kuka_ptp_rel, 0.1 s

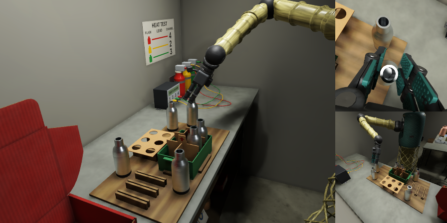R joints 124 66 40 122 59 58 81, 709 -403 178, 49 -13 -86, -27 -96 -1, 30. Torso joints 702. Camera 736 672 555, 7 -92 -39, -100 -5 -6

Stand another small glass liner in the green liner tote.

PTP_REL {A1 0.67, A2 -1.04, A3 0.69, A4 0.37, A5 1.40, A6 -0.02, A7 -0.69}
GRIP(21.7)
